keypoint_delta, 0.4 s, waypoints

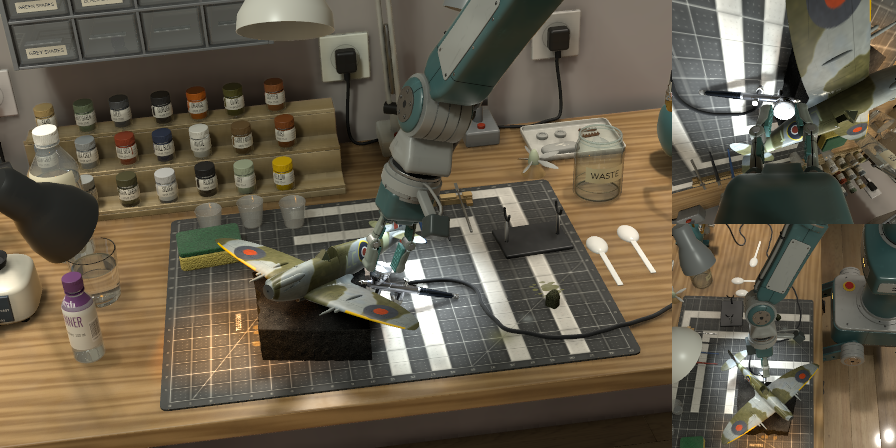R 7 714 1073, -33 94 -8, -89 -33 -31, 25. Camera 791, -4 52 85, 100 7 0

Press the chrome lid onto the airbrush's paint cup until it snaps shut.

R500496501476492489520507504
